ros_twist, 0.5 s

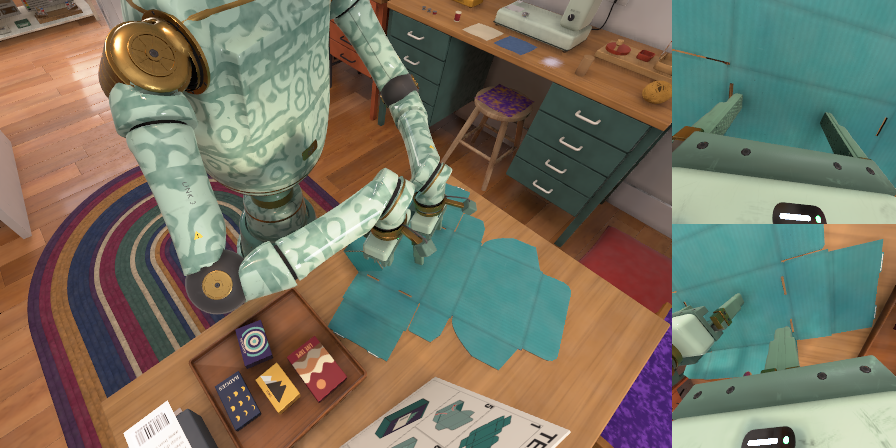R 410 -115 105, 8 10 -99, 1 -99 -10, 0. L 461 37 16, 20 0 -98, 0 -100 0, 110. Base. Camera 523 -515 746, -31 52 -79, 86 51 0

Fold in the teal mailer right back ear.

right_twist: {linear: {x: 0.173, y: -0.132, z: -0.065}, angular: {x: -0.11, y: 0.10, z: 0.00}}
right_gripper: {position: 0.000}
left_twist: {linear: {x: 0.000, y: 0.000, z: 0.000}, angular: {x: 0.00, y: 0.00, z: 0.00}}
left_gripper: {position: 0.110}
cmd_vel: {linear: {x: 0.000, y: 0.000}, angular: {z: 0.000}}
